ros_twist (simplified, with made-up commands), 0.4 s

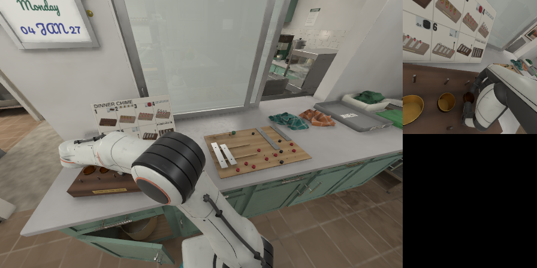R 525 393 976, 2 -1 -100, 72 -70 2, 17, tips 24 39 155, 25 90 156, 9 64 89, -14 61 79, -31 60 72. Base. Camera 25 140 1563, 75 -17 -64, -21 -98 0

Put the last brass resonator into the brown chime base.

twist: {linear: {x: 0.001, y: 0.000, z: 0.010}, angular: {x: 0.00, y: 0.00, z: 0.00}}
gripper: {position: 0.021}
thumb: {thumb_x: 0.000, thumb_y: -0.012, thumb_z: 0.003}
index: {index_x: 0.000, index_y: 0.012, index_z: 0.003}
middle: {middle_x: 0.000, middle_y: -0.005, middle_z: 0.000}
ring: {ring_x: 0.000, ring_y: -0.005, ring_z: 0.000}
little: {little_x: 0.000, little_y: 0.000, little_z: 0.000}
cmd_vel: {linear: {x: 0.000, y: 0.000}, angular: {z: 0.000}}
